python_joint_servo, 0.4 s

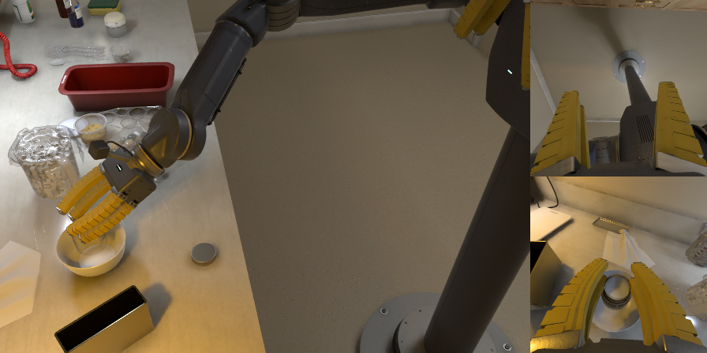R joints 90 20 -115 61 37 -34 -84, 945 -154 115, 88 12 -45, 13 -99 0, 36. L joints 125 31 -78 120 -91 122 -131, 351 102 431, 0 0 -100, -8 -100 0, 110. Camera 883 523 789, -30 -66 -69, -91 41 0
right.servo_j([1.564, 0.344, -2.012, 1.070, 0.647, -0.589, -1.458])
right.gripper.move(0.036)
left.servo_j([2.178, 0.543, -1.359, 2.102, -1.584, 2.133, -2.285])
left.gripper.move(0.110)

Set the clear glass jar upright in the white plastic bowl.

right.servo_j([1.493, 0.331, -1.981, 1.024, 0.551, -0.573, -1.422])
right.gripper.move(0.027)
